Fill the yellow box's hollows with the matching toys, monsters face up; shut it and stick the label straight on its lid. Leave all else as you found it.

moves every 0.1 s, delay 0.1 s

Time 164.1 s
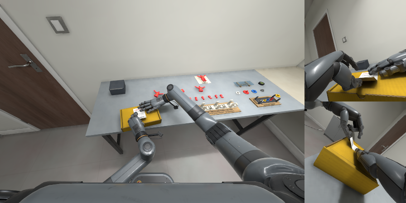C550 R501658360469595497407469483029t558603574i533643596m506654600r478642599e569602289 L477638334487564576557567453014t517476624i525434625m506456575r487460566e430623226 E500550

Ri499494507
R505514502499502491500i499492508r500497503 Lt500499500
R508516503499502489500i499493507r501496504
R510519503500502488500m500486513r500496504 Lt501502501
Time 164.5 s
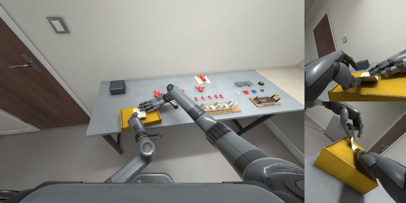C550 R501658360470595497406470484029t558603574i533644596m506655599r478643599e569602290 L477637333487564576557567453010t516472623i525434625m506456575r487460566e430623227 E500550

R511520503500502487500i499493507r500497503
R510520504i499491509
R509520505i499489511m500484517
R508519505m500480520 L502500500
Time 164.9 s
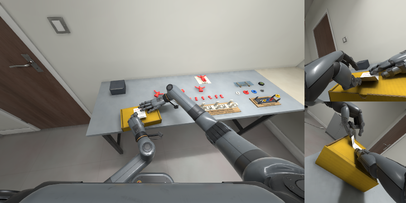C550 R503659361473596498405473483033t558603574i534647591m506658594r478645596e570601290 L477637334487564576557567453012t517473624i525434625m506456575r487460566e431623227 E500550

R508518506i498486515m500479522 L503499496
R508518506i498485516m500477522 L503499494
R508518507m500476523 L502499494
Ri498484517m500475524 L502498495
